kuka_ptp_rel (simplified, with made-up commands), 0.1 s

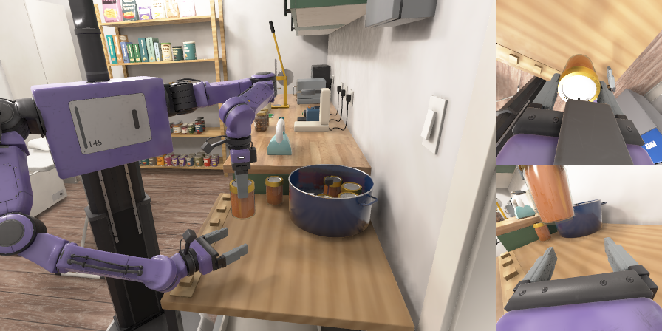R joints 37 12 102 67 -8 -41 66, 435 182 89, 3 100 0, 100 -3 0, 92. L joints 103 69 74 127 -57 -102 149, 402 245 227, -1 1 -100, 86 -50 -1, 72. Torso joints 814. Base. Camera 1022 -178 586, -75 55 -36, 60 80 -5

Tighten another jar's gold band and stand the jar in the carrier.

R: PTP_REL {A1 0.03, A2 -0.07, A3 -0.03, A4 -0.03, A5 -0.04, A6 0.08, A7 0.00}
L: PTP_REL {A1 -1.59, A2 -3.36, A3 -0.58, A4 -2.07, A5 -2.09, A6 2.46, A7 -0.89}
L: GRIP(61.8)
